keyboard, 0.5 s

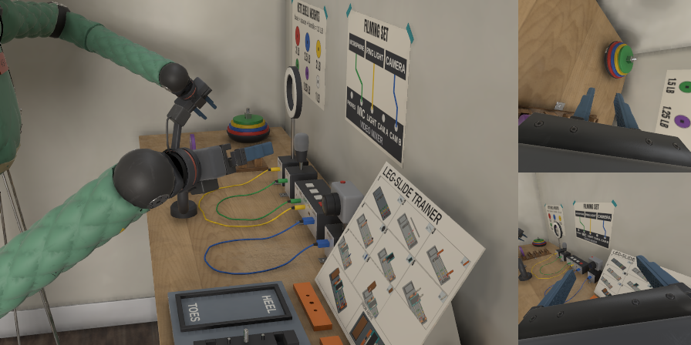R -37 365 1112, 64 7 76, 74 -31 -59, 110. L -172 576 2207, 43 66 62, 69 -68 25, 36. Base. Camera 738, 0 34 94, 100 1 0

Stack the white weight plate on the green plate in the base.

L> a52 f12 s122 k3 e4 j26
